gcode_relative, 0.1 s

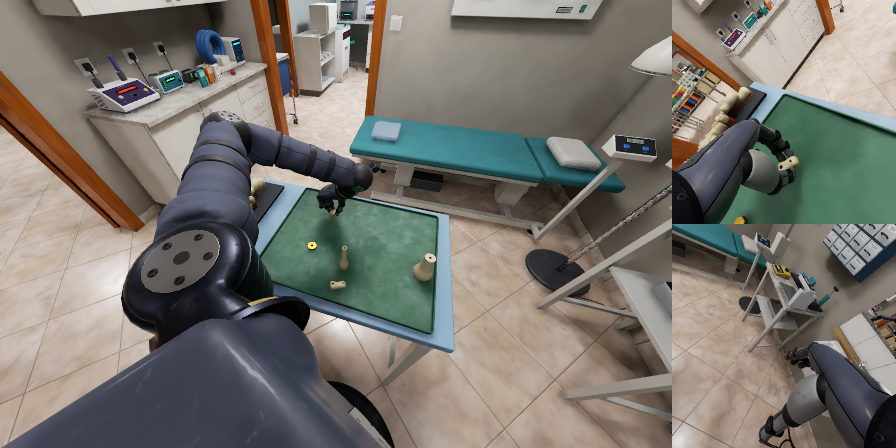R 384 -492 284, 0 0 -100, 99 -17 0, 96, tips 15 -12 123, 21 106 124, 4 106 125, -13 107 122, -28 104 102. L 450 498 47, 0 0 -100, 14 -99 0, 13, tips 15 -31 124, 24 -59 125, 7 -59 125, -10 -41 59, -20 -39 55. Base. Head 51 48. Camera 101 61 588, 43 52 -74, 77 -63 0

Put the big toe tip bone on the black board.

T2 G91 G1 X-10.8 Y6.3 Z0.9 A-0.2 B0.2 C-6.0 S0.0
